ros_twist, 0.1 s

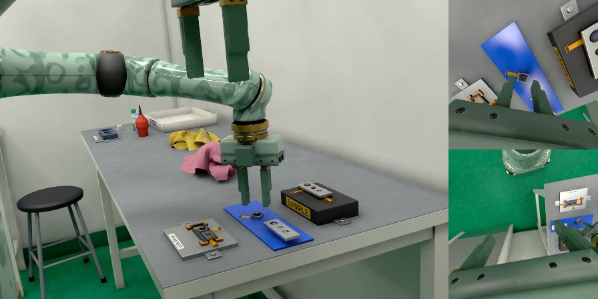R 408 -113 313, 0 0 -100, 0 100 0, 110. L 578 146 43, 0 0 -100, 67 -74 0, 31. Camera 203 -592 344, 39 89 -23, 90 -42 -10

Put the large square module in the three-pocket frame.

right_twist: {linear: {x: 0.000, y: 0.000, z: 0.000}, angular: {x: 0.00, y: 0.00, z: 0.00}}
right_gripper: {position: 0.110}
left_twist: {linear: {x: -0.003, y: 0.002, z: -0.033}, angular: {x: 0.00, y: 0.00, z: 0.00}}
left_gripper: {position: 0.031}
